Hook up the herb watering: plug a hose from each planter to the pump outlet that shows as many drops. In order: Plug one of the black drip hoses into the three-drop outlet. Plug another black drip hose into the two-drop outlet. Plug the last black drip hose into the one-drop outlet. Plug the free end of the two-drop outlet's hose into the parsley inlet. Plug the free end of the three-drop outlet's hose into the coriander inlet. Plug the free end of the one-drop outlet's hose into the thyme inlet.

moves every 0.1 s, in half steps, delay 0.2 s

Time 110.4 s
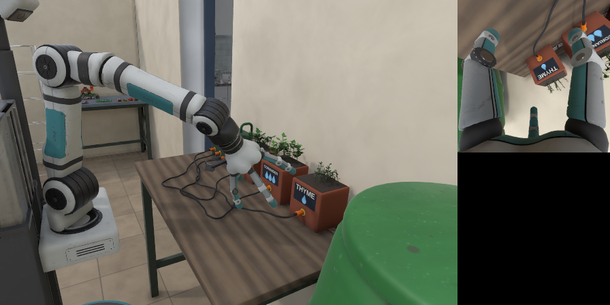C520 R527592438555579528570438537158t500410647i586472647m553573647r447573647l414472647e397518443

done
